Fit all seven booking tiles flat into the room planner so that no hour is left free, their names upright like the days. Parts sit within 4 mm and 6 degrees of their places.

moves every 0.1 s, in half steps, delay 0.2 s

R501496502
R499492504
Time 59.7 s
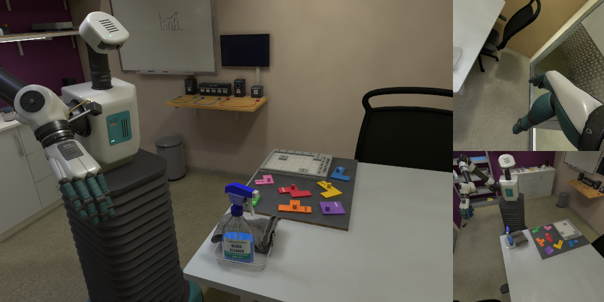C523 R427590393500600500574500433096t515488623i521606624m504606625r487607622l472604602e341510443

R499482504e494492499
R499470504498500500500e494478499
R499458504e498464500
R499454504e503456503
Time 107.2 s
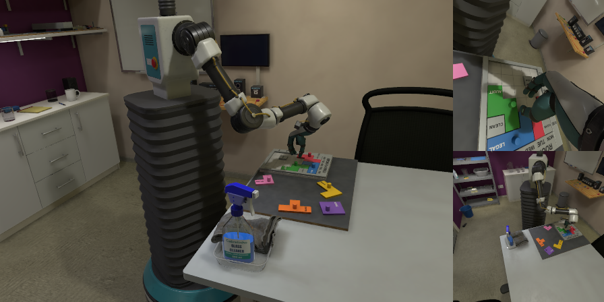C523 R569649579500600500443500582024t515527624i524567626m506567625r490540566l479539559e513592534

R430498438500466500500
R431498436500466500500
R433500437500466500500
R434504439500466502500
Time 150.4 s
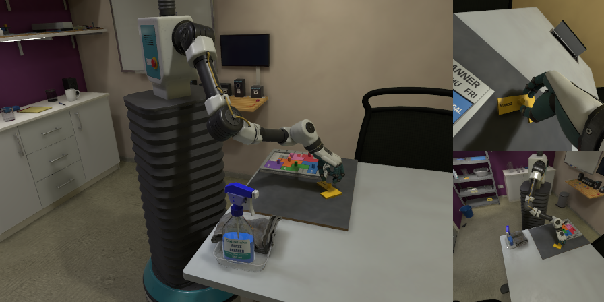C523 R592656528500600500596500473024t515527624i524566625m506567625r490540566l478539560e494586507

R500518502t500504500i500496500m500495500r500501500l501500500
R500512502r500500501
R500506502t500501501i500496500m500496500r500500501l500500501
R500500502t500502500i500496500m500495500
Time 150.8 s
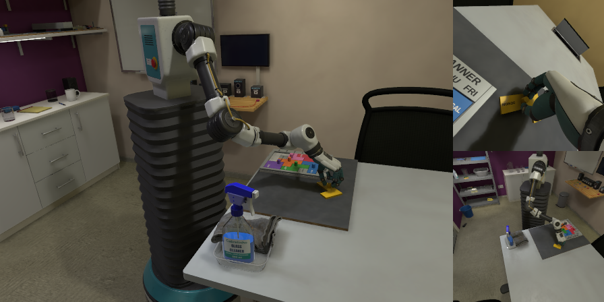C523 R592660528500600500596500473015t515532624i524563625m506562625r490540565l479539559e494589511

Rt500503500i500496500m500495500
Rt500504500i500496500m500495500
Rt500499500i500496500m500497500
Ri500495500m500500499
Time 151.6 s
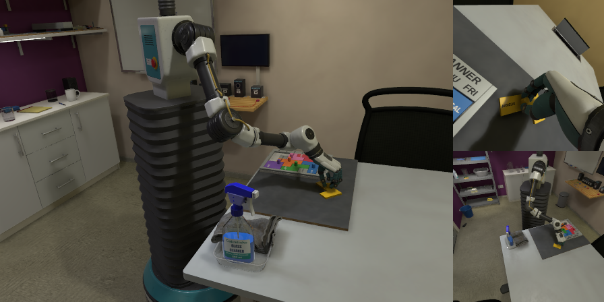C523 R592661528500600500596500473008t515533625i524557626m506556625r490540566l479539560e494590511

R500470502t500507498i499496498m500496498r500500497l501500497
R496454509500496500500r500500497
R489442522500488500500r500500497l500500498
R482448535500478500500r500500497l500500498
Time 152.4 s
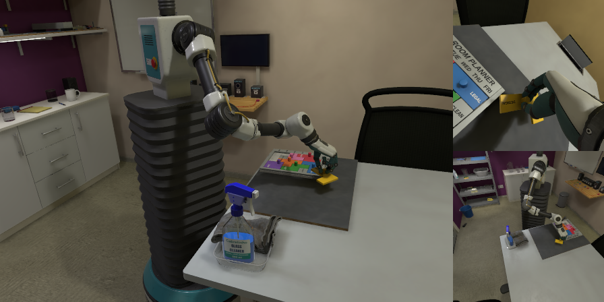C523 R588648536500600500600500491007t515534624i523558625m507556625r490540559l479539553e493583502

R480498542500462500500r499501498l500501499
R478498542500462500500
R478498542500464500500
R478496542500464500500t500508498r500502499l500501499
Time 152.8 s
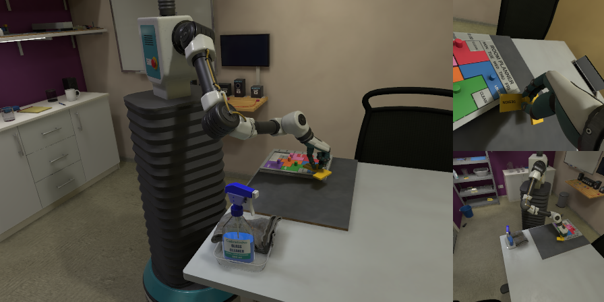C523 R583648545501600500598499519007t515535624i523558625m506555625r490541557l478541552e491582501

R480496542502462500500
R480498542502462500500t500509498
R480498541500462500500
R478496542500462500500t500510497i500496499
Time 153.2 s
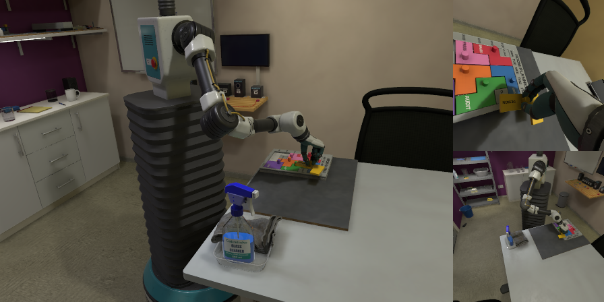C523 R579647552501600500591499542007t515535624i523558625m506555625r490543556l478542551e490582501

R478496542500464500500m500495498
R478498542500464498500
R480498542500462498500
R480496541500462500500
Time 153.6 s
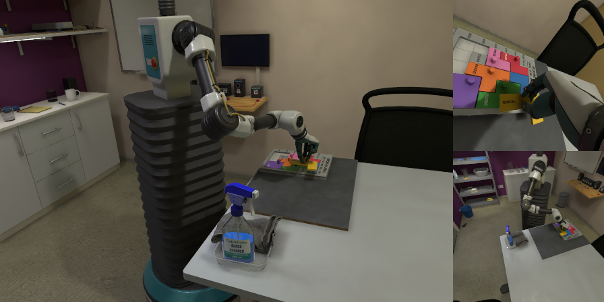C523 R574648562501600500573499568006t516535624i524558625m506555625r490543556l478542551e490583502

R478496542500462500500
R478498542500464500500
R478498542500464500500
R480498542500462500500
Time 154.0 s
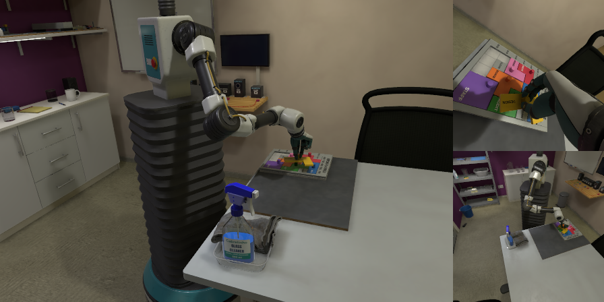C523 R569648571501600501552498586006t516535624i524558625m506556625r490543556l478542551e492586506

R480496542500462500500
R478496540500462500500
R478498540500464500500
R478498542500464500500
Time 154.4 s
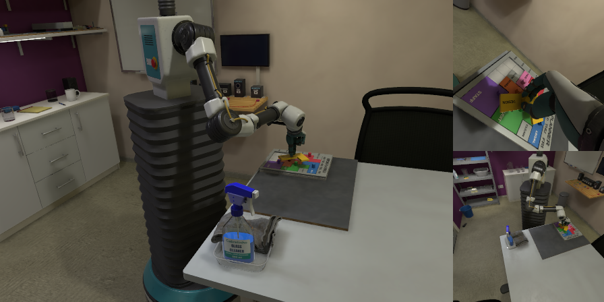C523 R565648580501600501526498597006t516535624i524558625m506556625r490543556l478542551e493590512

R478496542500462498500
R480496542500462498500
R480498541498464500500
R478498540498464500500
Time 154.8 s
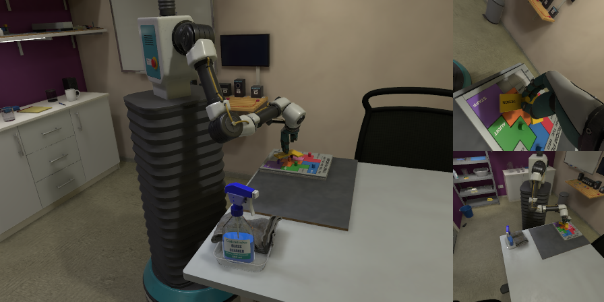C523 R560648588502600502498498600006t516535624i524558625m506556625r490543556l478542551e494595522

R478498540498464500500
R478502542500464500500
R477506546500464500500
R477516544498470500500
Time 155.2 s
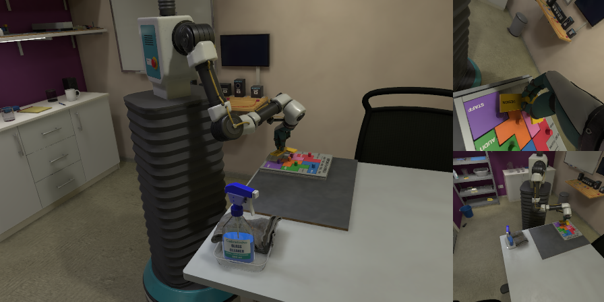C523 R556648597502600502471499596006t516535624i524558625m506556625r490543556l478542551e496600534

R481524537500480500500
R487526522500490500500t499509497m500494497
R494520507
R500510500
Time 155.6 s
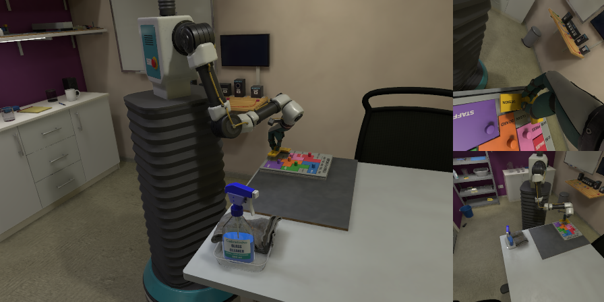C523 R551652605502600502453499588006t516535624i524558625m506556625r490543556l478542551e495603549

R500502500
hold
hold
hold
R498498500500498500500
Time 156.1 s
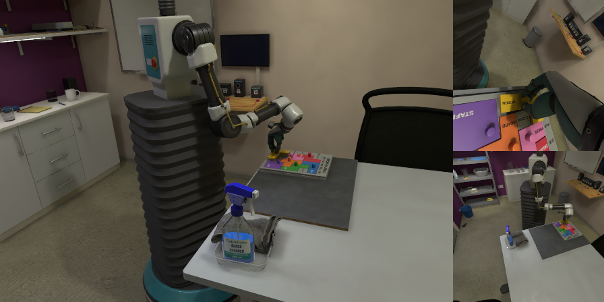C523 R551655605502600502452499588006t515535624i524558625m507555625r490543556l478542551e494603550

R498498500502494499500
R500498498502490499500
R500500498502490499500
R500502500502492499500
R500504502
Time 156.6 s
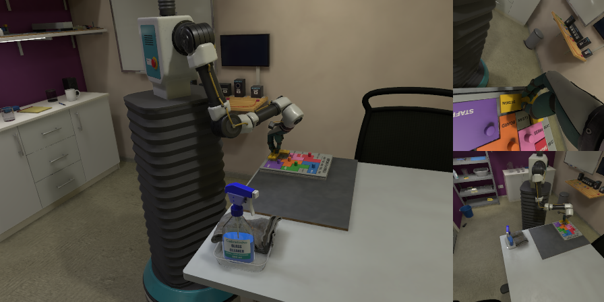C523 R551655605502600503449498586006t515535624i524558625m507555625r490543556l478542551e495603550

R500504502
R498506501
R498506501
R498506500
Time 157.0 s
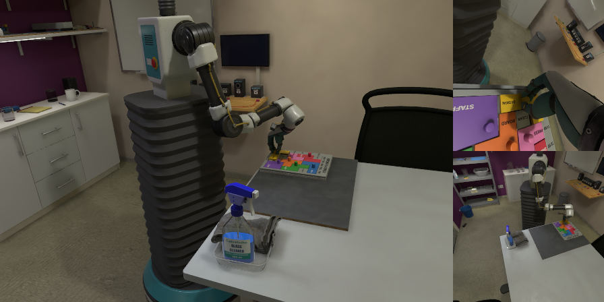C523 R552656605503600504446498584006t515535624i524558625m507555625r490543556l478542551e496602551

R498504500
R498504501
R500504502
hold
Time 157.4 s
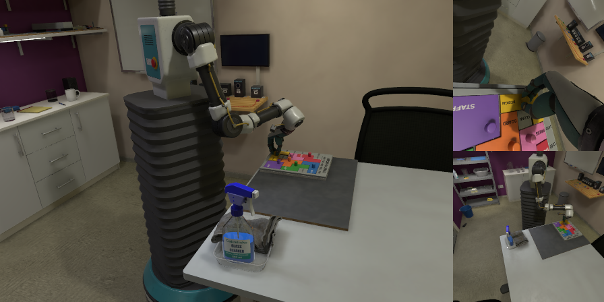C523 R551658605503600504446498584006t515535624i524558625m507555625r490543556l478542551e496603551

hold
R500498502t500507498i499497499m499495498
R500496502t500502500i500499500m500498500
Rt500499500i500501500m500501500
R498496500t500497500i500503500m500503500
R498496500t500495500i500505500m500505500
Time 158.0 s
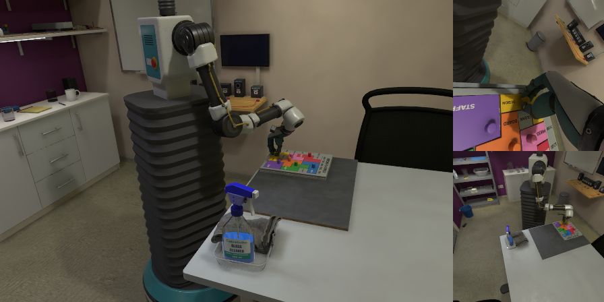C523 R551658605503600504446498584008t515534624i524558625m507555625r490543556l478542551e496603551

Rt500494500i500507500m500510500r500498504l500498504
Rt500497500i500504500m500508500r500499504l500499503
Rm500504500r500498507l501498506
R500494502r500500504l500500503
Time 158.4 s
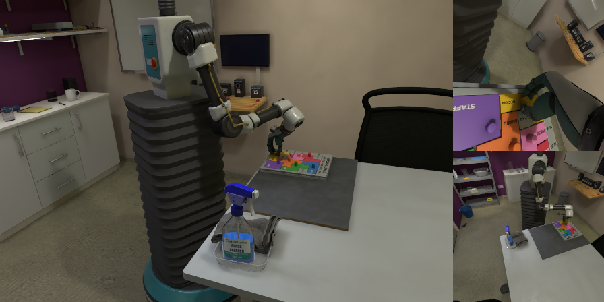C523 R551658605503600504446498584020t515529624i524564625m507563625r490542558l478541553e496603551

R500476502r500500504l500500503
R496458499t500494500i500506500m500506500r500500502l500500502
R487456495498500501500t500489500i499511500m500511500r500500502
R476460488
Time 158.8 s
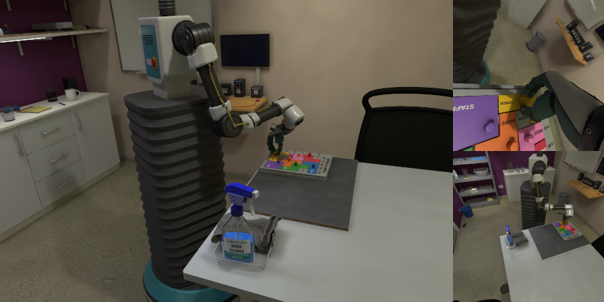C523 R552656605503600504446498584021t515529624i524565625m507565625r490541563l478540557e496602551

R465456482498500501500i500506500r500499501l501500501
R458450476495500503500r500499501
R458448478
R463454481498500501500r500500501l500499501
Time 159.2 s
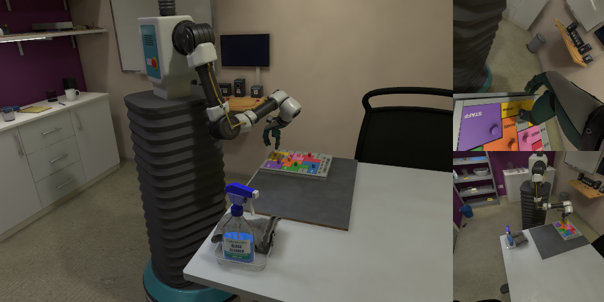C523 R546646601502600502446499584042t515518624i524576625m507576625r490541565l478540559e493603545

R473468485497500503500
R483480492
R492488498
hold
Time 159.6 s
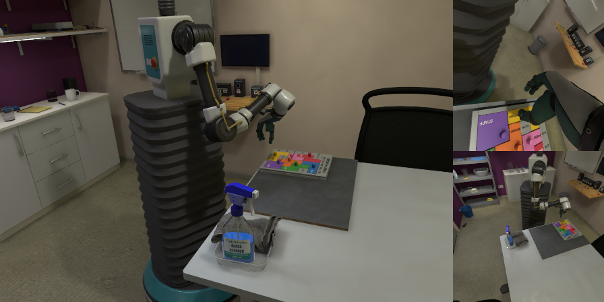C523 R539638597500600500446500584043t515518624i524576625m507576625r490540566l479539560e490602537

hold
hold
hold
hold
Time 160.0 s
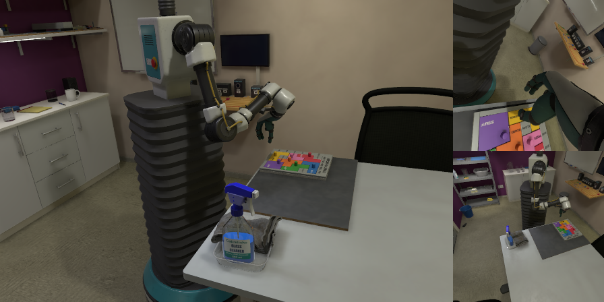C523 R538637597500600500446500584043t515518624i524576625m507576625r490540566l478539560e490602536

hold
hold
hold
hold
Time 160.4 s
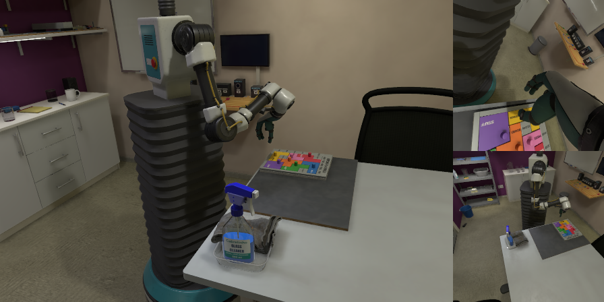C523 R538637597500600500446500584043t515518624i524576625m507576625r490540566l478539560e490602536

done
